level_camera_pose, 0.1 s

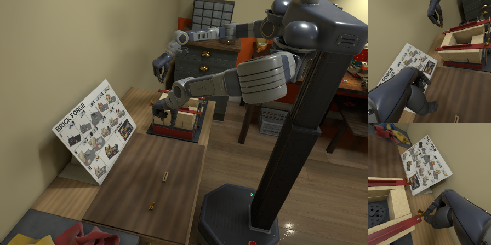R -78 593 1179, -1 100 -1, -85 -1 -52, 0, tips 15 39 125, 16 53 126, 6 44 66, -10 41 59, -21 41 54. L -24 578 782, 0 100 0, 62 0 -79, 28, tips 14 -17 124, 15 -77 125, 6 -43 74, -10 -40 66, -21 -39 59. Base. Camera 832, 5 59 80, 100 -8 0
R481648545499600499415499448000t500500500i500500500m500500500r500500500l500500500 L494645445500600500562500421028t500500500i500500500m500500500r500500500l500500500 B500500500

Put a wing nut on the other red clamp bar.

R479654548500600500416499446000t501506498i501494498l501499500 L494645446500600500562500421028t499500500i500499500m500500499
